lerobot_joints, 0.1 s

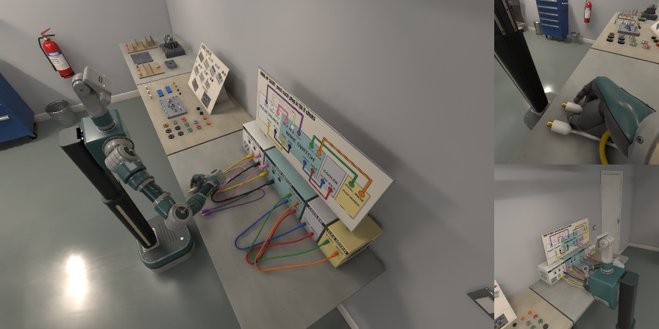R joints 35 58 -59 100 110 -83 -56, 310 -169 865, -54 -1 -84, -9 100 4, 13, tips 17 27 124, 15 68 126, 6 43 74, -10 40 66, -21 39 59. Torso joints 751. Base. Camera 209 -992 1979, 32 57 -76, 88 -48 1
{"j1.pos": 35.3, "j2.pos": 57.8, "j3.pos": -59.5, "j4.pos": 100.1, "j5.pos": 110.5, "j6.pos": -83.0, "j7.pos": -55.6, "grip.pos": 14, "thumb_x.pos": 16.8, "thumb_y.pos": 27.1, "thumb_z.pos": 124.1, "index_x.pos": 15.2, "index_y.pos": 67.6, "index_z.pos": 125.9, "middle_x.pos": 6.5, "middle_y.pos": 43.4, "middle_z.pos": 74.1, "ring_x.pos": -10.0, "ring_y.pos": 40.1, "ring_z.pos": 65.9, "little_x.pos": -21.4, "little_y.pos": 39.2, "little_z.pos": 59.2, "t1.pos": 751.0, "forward.pos": 0.0, "left.pos": 0.0, "turn_left.pos": 0.0}

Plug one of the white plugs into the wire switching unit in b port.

{"j1.pos": 35.1, "j2.pos": 57.8, "j3.pos": -59.5, "j4.pos": 99.9, "j5.pos": 110.4, "j6.pos": -82.9, "j7.pos": -56.0, "grip.pos": 8, "thumb_x.pos": 14.6, "thumb_y.pos": 29.3, "thumb_z.pos": 124.9, "index_x.pos": 15.2, "index_y.pos": 60.6, "index_z.pos": 124.9, "middle_x.pos": 6.4, "middle_y.pos": 43.5, "middle_z.pos": 74.5, "ring_x.pos": -10.0, "ring_y.pos": 40.3, "ring_z.pos": 65.8, "little_x.pos": -21.0, "little_y.pos": 39.1, "little_z.pos": 58.4, "t1.pos": 750.8, "forward.pos": 0.0, "left.pos": -0.1, "turn_left.pos": 0.0}
